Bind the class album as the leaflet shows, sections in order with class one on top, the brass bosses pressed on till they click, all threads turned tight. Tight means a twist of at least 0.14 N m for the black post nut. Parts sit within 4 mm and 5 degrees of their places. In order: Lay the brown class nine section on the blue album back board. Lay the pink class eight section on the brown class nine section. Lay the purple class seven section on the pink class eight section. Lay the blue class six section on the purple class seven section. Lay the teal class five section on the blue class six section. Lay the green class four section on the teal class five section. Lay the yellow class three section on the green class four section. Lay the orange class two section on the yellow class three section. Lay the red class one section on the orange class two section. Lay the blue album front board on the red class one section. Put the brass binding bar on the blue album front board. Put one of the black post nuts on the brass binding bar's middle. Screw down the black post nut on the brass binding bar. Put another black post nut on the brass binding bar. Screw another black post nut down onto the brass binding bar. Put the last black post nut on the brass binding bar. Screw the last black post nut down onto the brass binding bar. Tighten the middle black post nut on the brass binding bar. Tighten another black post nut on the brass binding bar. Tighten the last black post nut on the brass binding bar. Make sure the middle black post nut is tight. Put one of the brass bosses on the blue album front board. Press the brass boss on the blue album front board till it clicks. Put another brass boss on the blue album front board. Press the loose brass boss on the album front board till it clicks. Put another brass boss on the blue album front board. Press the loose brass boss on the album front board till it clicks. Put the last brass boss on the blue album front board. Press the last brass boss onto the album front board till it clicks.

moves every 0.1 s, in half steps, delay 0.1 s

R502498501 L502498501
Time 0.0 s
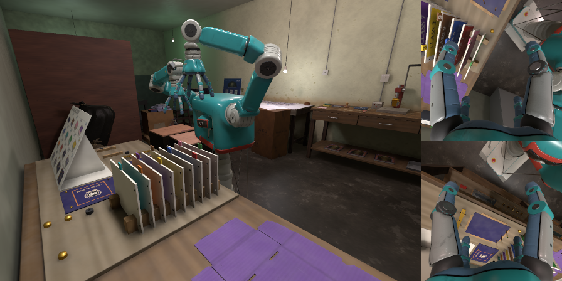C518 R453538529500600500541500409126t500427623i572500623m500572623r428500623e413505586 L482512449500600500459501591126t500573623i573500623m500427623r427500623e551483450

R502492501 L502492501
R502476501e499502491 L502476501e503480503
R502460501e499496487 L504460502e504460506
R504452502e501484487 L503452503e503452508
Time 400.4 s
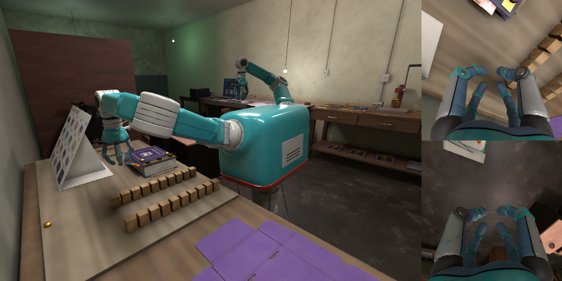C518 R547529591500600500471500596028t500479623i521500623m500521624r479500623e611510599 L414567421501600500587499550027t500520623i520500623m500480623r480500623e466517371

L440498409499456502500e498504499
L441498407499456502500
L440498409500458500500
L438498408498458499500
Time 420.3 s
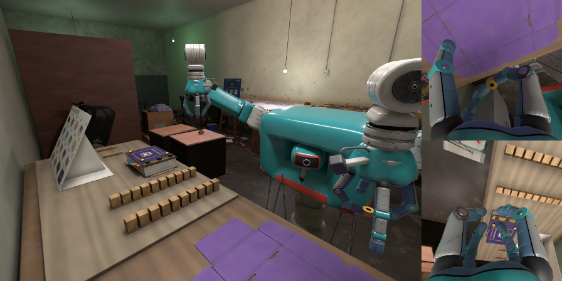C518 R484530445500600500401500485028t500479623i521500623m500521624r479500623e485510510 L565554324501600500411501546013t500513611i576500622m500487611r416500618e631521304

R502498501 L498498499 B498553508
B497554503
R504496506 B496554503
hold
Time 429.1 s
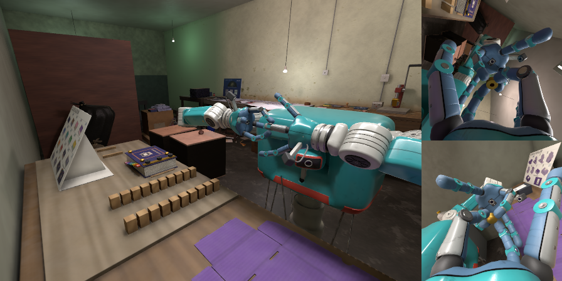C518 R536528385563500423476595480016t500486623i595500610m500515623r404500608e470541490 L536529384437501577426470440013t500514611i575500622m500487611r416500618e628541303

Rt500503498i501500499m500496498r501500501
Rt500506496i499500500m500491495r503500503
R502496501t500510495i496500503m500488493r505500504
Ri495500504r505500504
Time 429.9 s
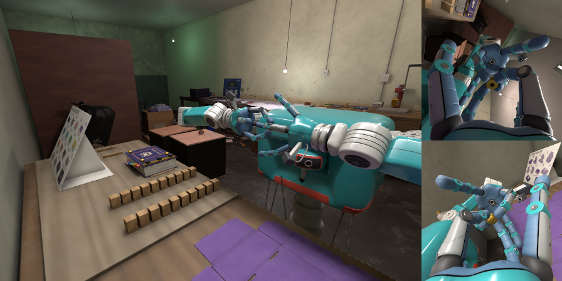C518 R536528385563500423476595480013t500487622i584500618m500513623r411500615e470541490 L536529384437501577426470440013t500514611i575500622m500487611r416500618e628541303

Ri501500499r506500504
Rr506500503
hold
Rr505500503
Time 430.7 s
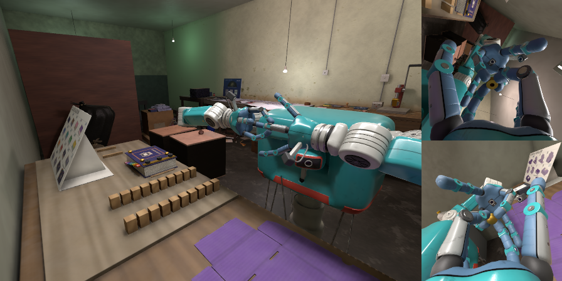C518 R536528385563500423476595480013t500487622i580500620m500514623r424500622e470541490 L536529384437501577426470440013t500514611i575500622m500487611r416500618e628541303

Lt500499500m500501500
Lt500502500m500499500
Lt500503500m500497500
Lt500504499m500496499
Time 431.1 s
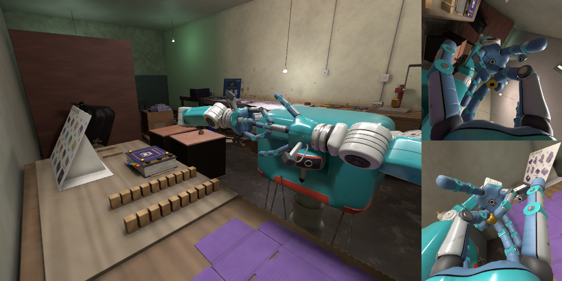C518 R536528385563500422476595480013t500487622i580500620m500514623r424500622e470541490 L536529384437501577426470440016t500515612i575500622m500486611r416500618e628541303

Lt500508500i506500497m500492500r497500498
Lt500508500i513500493m500491500r493500495
Li513500493
Li514500491r494500495
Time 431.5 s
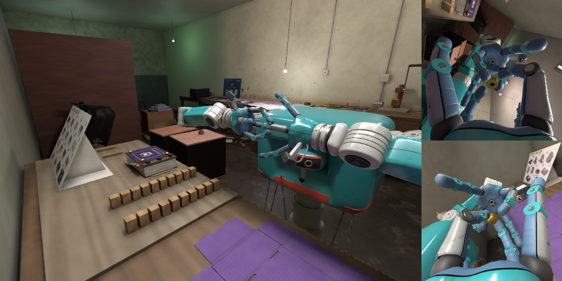C518 R536528385563500422476595480013t500487622i580500620m500514623r424500622e470541490 L536529384437501577426470440032t500523611i583500618m500478611r412500616e628541303

Li510500493r494500495
Li507500495r494500495
hold
hold
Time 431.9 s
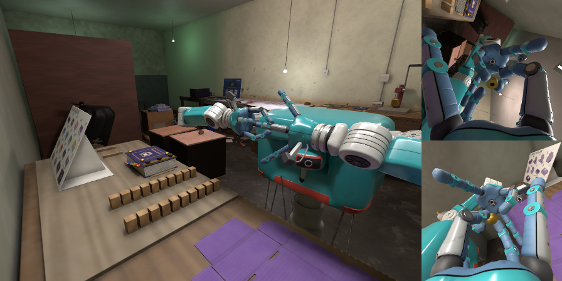C518 R536528385563500422476595480013t500487622i580500620m500514623r424500622e470541490 L536529384437501577426470440036t500525611i595500610m500476611r405500610e628541303

Li501500499
hold
hold
L503498499
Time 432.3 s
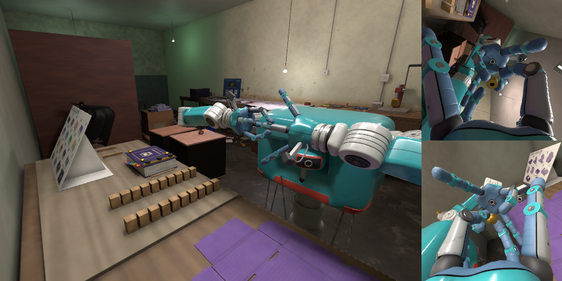C518 R536528385563500422476595480013t500487622i580500620m500514623r424500622e470541490 L536529384437501577426470440036t500525611i595500609m500475611r404500609e628541303

hold
L505496498
L509496495
L514498486
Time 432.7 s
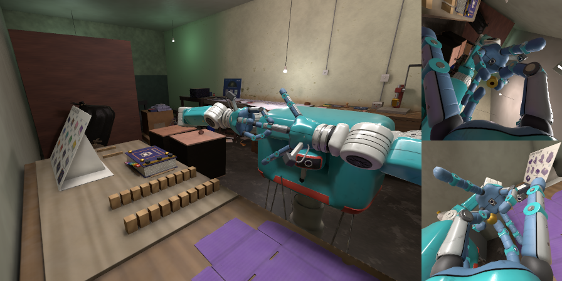C518 R536528385563500422476595480013t500487622i580500620m500514623r424500622e470541490 L536529384437501577426470440036t500525611i595500610m500475611r404500609e629541303

L520498478
L529496466
L539496458
Rm500488493r499500499 L535498462
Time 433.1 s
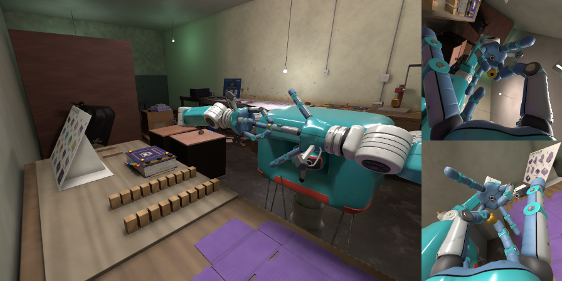C518 R536528385563500423476595480013t500487622i580500620m500514623r424500622e470541490 L541529378437501577426470440036t500525611i595500610m500475611r404500609e635544302

L518498482
hold
Rm500488494r501500500
hold
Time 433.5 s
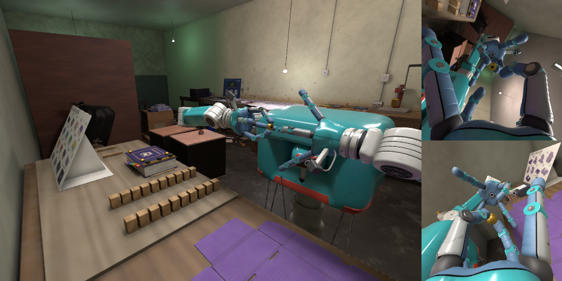C518 R536528385563500423476595480013t500487622i580500620m500513622r424500621e470541490 L544529374437501577426470440036t500525611i595500610m500475611r404500609e641547302

R492500510502500501500 L507500494494500498500
R474504526507500505500 L512506481485500490500
R455510542513500512500 L519512469474500479500
R441514554517500516500 L526518457466500471500
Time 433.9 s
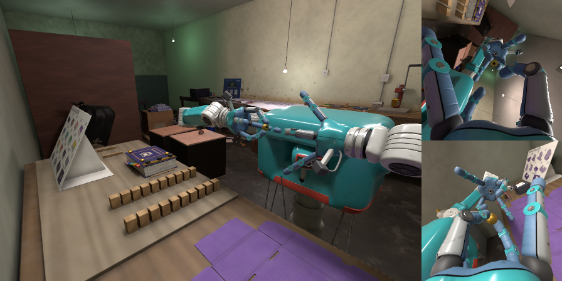C518 R532529389563504423474595484013t500487622i580500620m500513622r425500622e471542494 L546531371437510577424469442036t500525611i595500610m500475611r404500609e643544303

R435516560521500517500 L532522448461500469500
R431516563521500517500 L533522446457500467500
R431516563522500515500 L531522446456500465500
R429518562522500515500e523478561 L531524446458500466500
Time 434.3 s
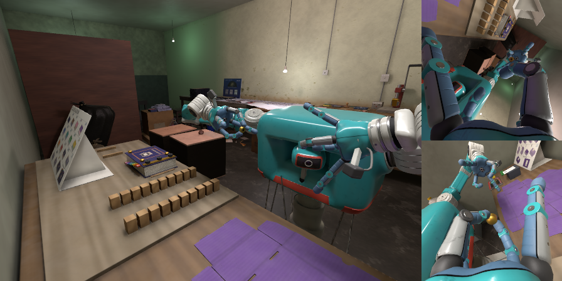C518 R518533401561523424462593498013t500487622i580500620m500513622r425500622e473542509 L553537359444546569417472451036t500525611i595500610m500475611r404500609e650531305

R432518561521500517500 L531524446458500466500
R432516561521500517500 L531524446458500466500
R429516562521500517500 L530524447458500466500
R429516562521500517500 L528524447458500466500
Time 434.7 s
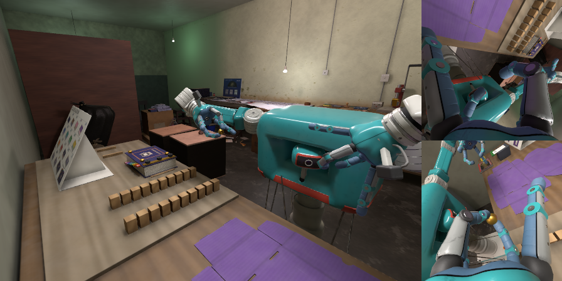C518 R503538415557542429451587512013t500487622i580500620m500513622r425500622e478537521 L559543347459577549412481458036t500525611i595500610m500475611r404500609e649524306

R432518561521500517500 L530524447458500466500
R432518561521500517500 L530526447456500465500
R432516561521500517500 L529526449457500467500
R432516561523500518500 L527522450461500469500
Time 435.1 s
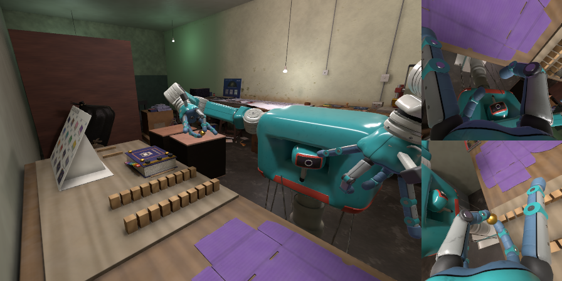C518 R487543428550559437441577525013t500487622i580500620m500513622r425500622e482533527 L566549334482596522408491462036t500525611i595500610m500475611r404500609e644520307

R432516561523500518500 L523518460467500474500
R432518561522500515500 L517514470476500479500
R432518561522500515500 L512508481484500487500
R430518560521500517500 L506502491
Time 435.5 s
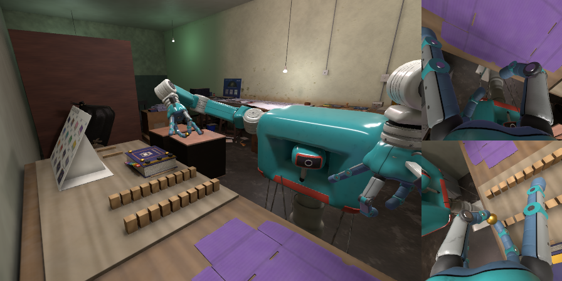C518 R472547441542574447433565536013t500487622i581500620m500513622r425500622e483531529 L571554326499600501407500463036t500525611i595500610m500475611r404500609e639519307

R432516561521500517500
R432518561521500517500 L501498503
R433518559521500517500
R432518561523500518500
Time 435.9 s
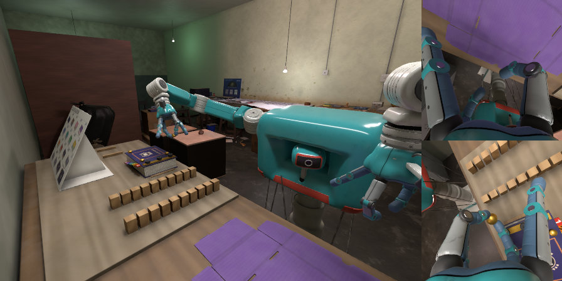C518 R457552455532586460426549545013t500487622i581500620m500513622r425500622e483531529 L571554325500600499407500463036t500525611i595500610m500475611r404500609e638519307

R434516562523500518500
R432516561521500517500
R433518559521500517500e496496490
R433518559521500517500 Le503494503
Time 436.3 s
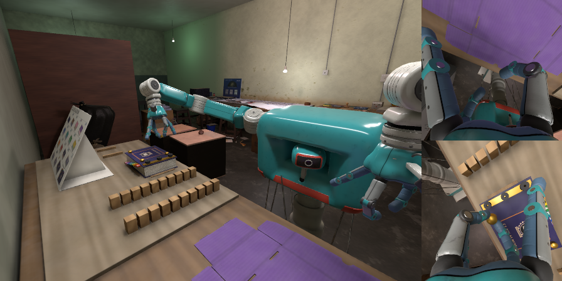C518 R442556468521594474421532552013t500487622i581500620m500513622r425500622e482531527 L571554325500600499407500463036t500525611i595500610m500475611r404500609e638519307

R432516561520500519500
R432518561520500519500
R435522558521502517500
R440528551519500516500
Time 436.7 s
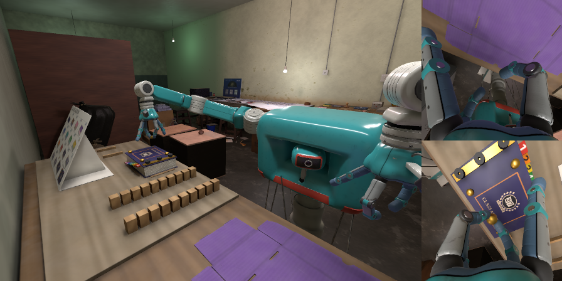C518 R426561481509599489418513555013t500487622i581500620m500513622r425500622e481531524 L571554325500600499407500463036t500525611i595500610m500475611r404500609e639518307

R456534540516500513500
R478536523511500509500
R493528508
hold
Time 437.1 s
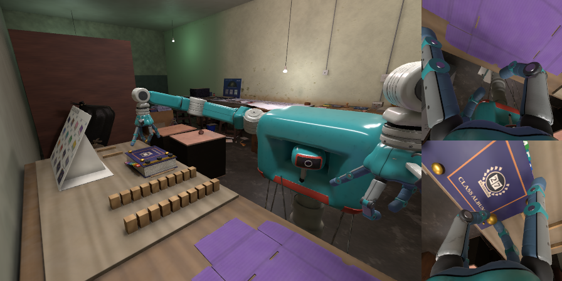C518 R418569488501600499417501556013t500487622i581500620m500513622r425500622e479533523 L571554325500600499407500463036t500525611i595500610m500475611r404500609e639518307

hold
R502498501
hold
R500504500
